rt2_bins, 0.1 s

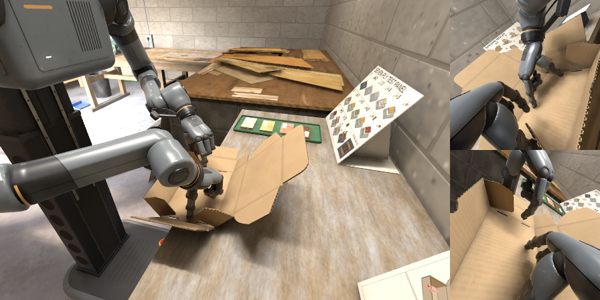R 464 -54 13, 0 1 -100, 34 94 1, 76, tips 17 -15 121, 30 110 121, 6 44 75, -13 40 67. L 409 67 61, 18 -11 -98, -82 53 -21, 30, tips 16 -14 124, 26 -78 125, 6 -44 75, -13 -40 67. Base. Camera 632 -460 454, -22 82 -53, 96 26 0

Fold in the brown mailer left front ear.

0 128 128 128 128 128 128 94 128 128 128 128 127 129 128 128 128 128 128 128 125 121 125 128 128 128 181 128 128 128 128 128 128 128 128 128 128 128 128 128 128 128
